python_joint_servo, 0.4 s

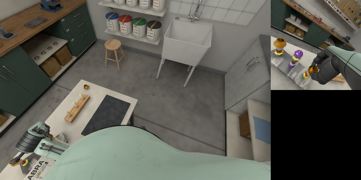R joints -54 9 112 -14 -87 21, 422 413 144, 0 1 -100, 87 49 0, 19, tips 18 36 148, 32 73 150, 8 75 149, -14 51 67. Torso joints 766. Base. Camera 97 -23 878, 53 -18 -83, -32 -95 0
arm.servo_j([-0.937, 0.160, 1.955, -0.246, -1.512, 0.366])
arm.gripper.move(0.019)
arm.move_thumb(0.018, 0.036, 0.148)
arm.move_index(0.032, 0.073, 0.150)
arm.move_middle(0.008, 0.075, 0.149)
arm.move_ring(-0.014, 0.051, 0.067)
torso.move(0.766)
base.move(0.000, 0.000, 0.000)

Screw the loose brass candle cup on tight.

arm.servo_j([-0.987, 0.183, 1.930, -0.380, -1.579, 0.564])
arm.gripper.move(0.004)
arm.move_thumb(0.030, 0.063, 0.138)
arm.move_index(0.029, 0.059, 0.145)
arm.move_middle(0.008, 0.064, 0.144)
arm.move_ring(-0.014, 0.051, 0.068)
